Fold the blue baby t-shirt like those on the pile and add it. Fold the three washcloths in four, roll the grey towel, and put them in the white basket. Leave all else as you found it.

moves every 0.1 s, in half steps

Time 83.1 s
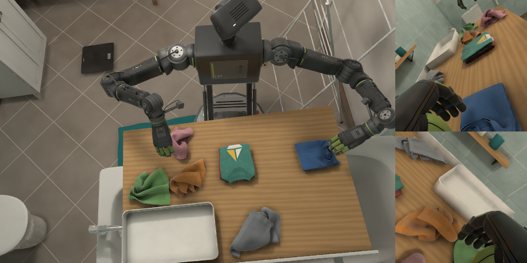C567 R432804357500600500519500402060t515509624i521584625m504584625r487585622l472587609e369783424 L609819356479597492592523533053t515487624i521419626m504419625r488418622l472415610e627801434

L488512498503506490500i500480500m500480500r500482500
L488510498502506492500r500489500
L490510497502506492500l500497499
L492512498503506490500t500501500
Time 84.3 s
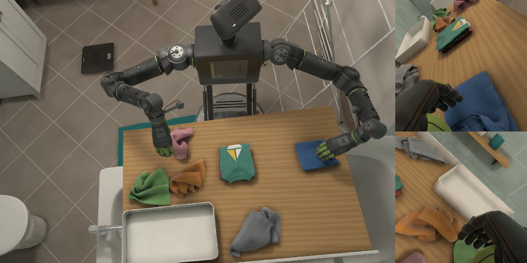C567 R432804357500600500519500402060t515509624i521584625m504584625r487585622l472587609e369783424 L604829355499600499598501522085t515503624i521403625m504403625r488403622l472402606e625804427

L494512499
L497514501
L500514504
L500514504
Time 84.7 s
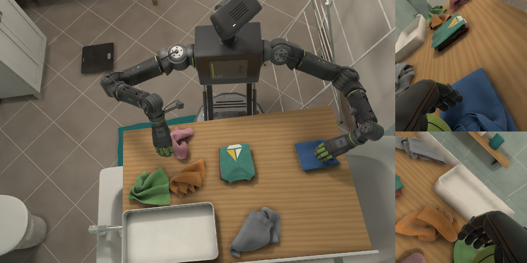C567 R432804357500600500519500402060t515509624i521584625m504584625r487585622l472587609e369783424 L603832355500600500598500521085t515503624i521403625m504403625r488403622l472402606e624805427

L499514502
L499514502
L499514502
L499512502
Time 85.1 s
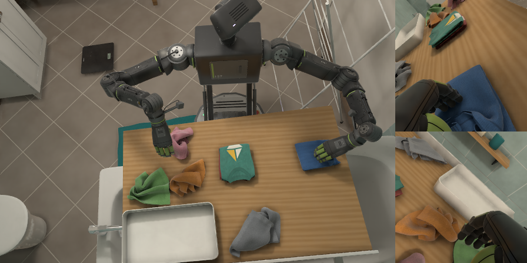C567 R432804357500600500519500402060t515509624i521584625m504584625r487585622l472587609e369783424 L603836355500600500598500521085t515503624i521403625m504403625r488403622l472402606e624806427

L505506503
L512502504
L516498504
L516498504
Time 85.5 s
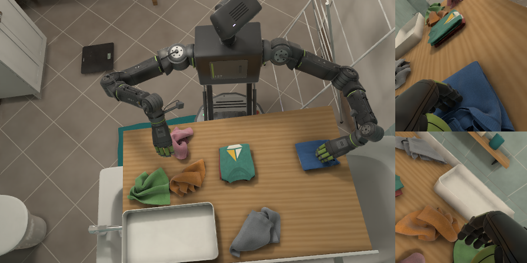C567 R432804357500600500519500402060t515509624i521584625m504584625r487585622l472587609e369783424 L606837355500600500598501521085t515503624i521403625m504403625r488403622l472402606e624806428

L514498503
L514498503
L516498504501500498500
L514498503
